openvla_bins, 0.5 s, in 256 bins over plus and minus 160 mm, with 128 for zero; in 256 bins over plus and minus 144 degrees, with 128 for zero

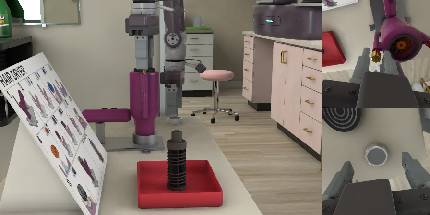R 44 -1 1556, 0 98 20, 19 -20 96, 94. L -42 -112 1217, 0 98 20, 32 -19 93, 26. Base. Camera 361, 0 -98 -20

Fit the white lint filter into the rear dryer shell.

128 128 128 128 128 128 254 128 128 128 128 76 117 71 128 128 128
